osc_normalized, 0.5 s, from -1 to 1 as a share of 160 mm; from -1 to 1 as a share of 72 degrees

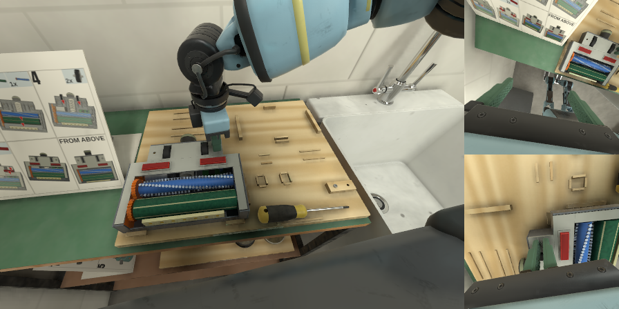R 495 -39 76, 0 -1 -100, -100 -3 0, 8. L 358 278 311, 0 0 -100, 0 -100 0, 110. Base. Head -12 52. Camera 199 -16 411, 60 -13 -79, -21 -98 0

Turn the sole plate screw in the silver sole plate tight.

[0.005, 0.001, -0.004, -0.001, 0.003, 0.706, 0.59, 0.000, 0.000, 0.000, 0.000, 0.000, 0.000, -1.00, 0.000, 0.000, 0.000, 0.000, 0.000]
